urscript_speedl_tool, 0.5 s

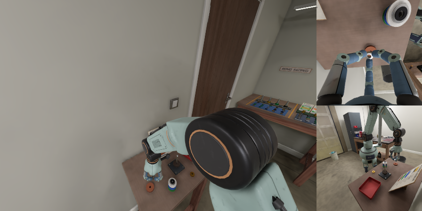R -26 620 346, 0 100 1, -4 1 -100, 15, tips 0 -16 146, 13 8 146, -13 8 146. Base. Camera 702, 0 45 89, 100 0 0

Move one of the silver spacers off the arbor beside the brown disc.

speedl(in_tool([-0.041, 0.032, 0.041, 0.00, 0.00, 0.00]), a=5)
rq_move(255)
set_thumb([0.000, 0.000, 0.000])
set_index([0.000, 0.000, 0.000])
set_middle([0.000, 0.000, 0.000])
set_base([0.000, 0.000, 0.000])
